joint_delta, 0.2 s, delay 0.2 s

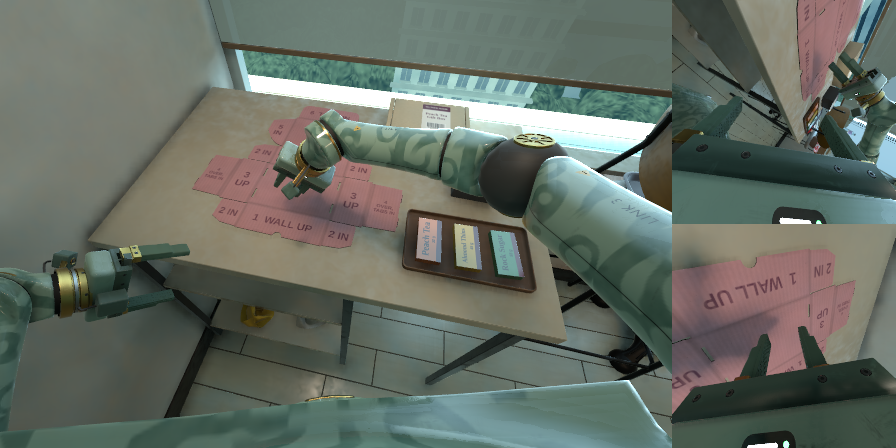R joints 74 5 -94 58 -115 50 57, 577 70 75, 28 46 -85, 19 84 51, 40. L joints -12 24 19 118 104 -95 60, 363 267 98, 43 -69 -59, 31 -50 81, 110. Torso joints 416. Base. Camera 113 -5 582, 57 -4 -82, -7 -100 0

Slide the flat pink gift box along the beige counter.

R446459508401524457438460 L500500500500500500499500 B500500500
